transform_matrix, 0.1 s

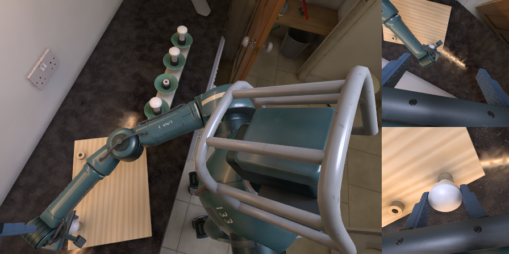R 587 40 69, 7 -2 -100, 29 96 0, 49. L 447 102 546, 0 0 -100, 0 100 0, 110. Base. Camera 227 49 903, -11 -38 -92, -99 12 7
right matrix: -0.954 0.291 0.074 0.587 0.290 0.957 -0.021 0.040 -0.076 0.001 -0.997 0.069; gripper: 0.049
left matrix: -1.000 -0.001 0.001 0.447 -0.001 1.000 -0.001 0.102 -0.001 -0.001 -1.000 0.546; gripper: 0.110
base: 0.000 0.000 0.000

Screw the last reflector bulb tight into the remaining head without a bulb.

right matrix: -0.954 0.292 0.073 0.587 0.291 0.957 -0.020 0.040 -0.076 0.002 -0.997 0.088; gripper: 0.046
